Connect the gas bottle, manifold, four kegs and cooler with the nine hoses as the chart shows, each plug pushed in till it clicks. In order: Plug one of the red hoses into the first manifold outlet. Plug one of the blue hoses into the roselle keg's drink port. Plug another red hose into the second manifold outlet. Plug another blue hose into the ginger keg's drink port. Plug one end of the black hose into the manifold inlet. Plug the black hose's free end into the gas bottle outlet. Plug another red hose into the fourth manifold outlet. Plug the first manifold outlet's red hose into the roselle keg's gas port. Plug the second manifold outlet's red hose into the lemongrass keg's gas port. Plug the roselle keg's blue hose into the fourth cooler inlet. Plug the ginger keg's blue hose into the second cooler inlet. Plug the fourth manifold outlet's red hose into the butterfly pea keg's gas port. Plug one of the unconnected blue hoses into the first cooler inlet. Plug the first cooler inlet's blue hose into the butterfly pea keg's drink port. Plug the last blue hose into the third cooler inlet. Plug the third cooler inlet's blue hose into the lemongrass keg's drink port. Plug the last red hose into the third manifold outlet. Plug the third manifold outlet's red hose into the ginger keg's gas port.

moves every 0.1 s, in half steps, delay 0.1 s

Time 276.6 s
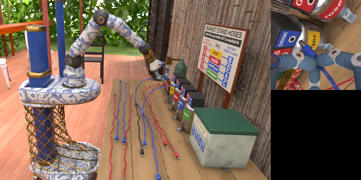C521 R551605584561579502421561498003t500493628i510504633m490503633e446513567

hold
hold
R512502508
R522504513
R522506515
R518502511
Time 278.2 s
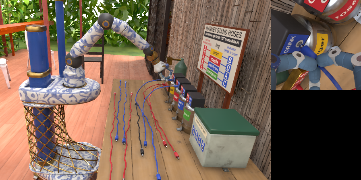C521 R559608587561579502421561497003t500493628i510504633m490503633e453518568

hold
hold
hold
R506500500
R510498500
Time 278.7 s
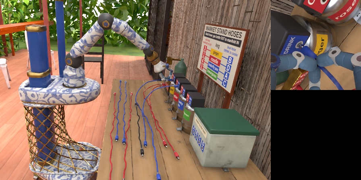C521 R559608587561579502421561497003t500493628i510504633m490503633e453518568

R514498500
R518500499502500500500
R520502499
R520498499
R522500499t500502500i487493490m514493490
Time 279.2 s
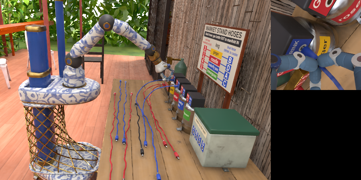C521 R561608587561579502421561497003t500494628i510505633m490505633e454520567

R524500499
R522500497
R518500497
Ri486491490
hold
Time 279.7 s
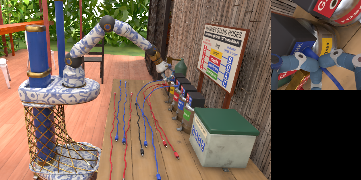C521 R563608587561579502421561497003t500496628i510507633m490507633e456521566

hold
hold
R506500498t500499500i489492491m513492491
R498500496t500491503i497497495m504497495
R494500496t500483506i507504499m493504499
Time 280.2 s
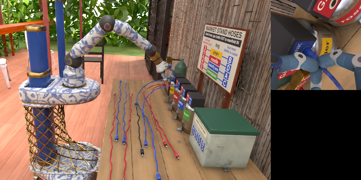C521 R562608587561579502421561497003t500494628i510505633m490505633e455520566

R494498498t500482505i511507500m490507500
R492500500t500484504i512507501m489508500
R492500500t500493500i507504501m493504500
R494500500t500497501m497501500
R494496500t500501500
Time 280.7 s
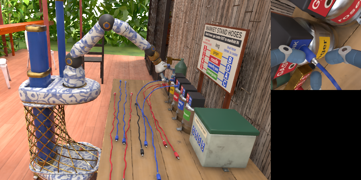C521 R561608587561579502421561498033t500474633i521512633m479512632e454519567

R492494500
R490488500m501500500
R488472498
R482458495500498500500
R464452487498490500500
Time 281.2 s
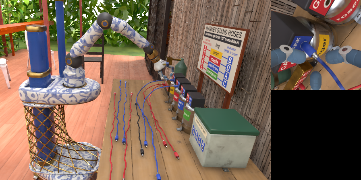C521 R558602587561579502421561497032t500475633i521512633m479512633e449516566

R443462476500480500500
R423488460500464502500
R412512451500448502500t500503500i498498500m502499500
R414528449500440502500t500502499i498498499m502499499
R422534452502438500500t500504498i494496497m506497497
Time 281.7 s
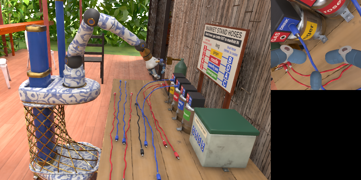C521 R540600579558579519425561474030t500477633i520511633m480512632e436513550

R429544456502436500500t500500499i499500499m501499499
R435548458502436500500t500503498i495498498m504497498
R439552462502436500500t500500501i501501502m499501502
R439556464502436500500t500501500i498499500m502499500
R439560464502436502500t500499502i502501502m498501502
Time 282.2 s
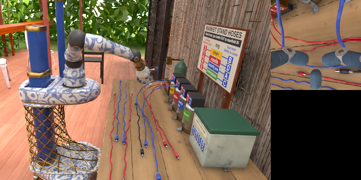C521 R520613569536579550455562435023t500479632i516510632m483510632e423546510

R439566466500436502500t500500501e495598458
R445574470500438502500m498501501
R453582473500440502500
R474584485500448502500
R492582496500458502500
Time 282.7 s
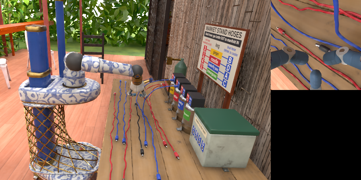C521 R506632562505578562495562422025t500479633i518510633m482510632e426569503

R500570502498476502500
R500552500
R498526500
R500510500
hold
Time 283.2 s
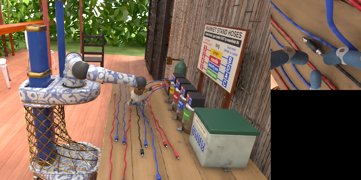C521 R506643562498578562503562422025t500479633i518510633m482510633e430576504

hold
hold
R502502502500514500500t500501500m501500500
R502504504500530500500
R502506506500538500500
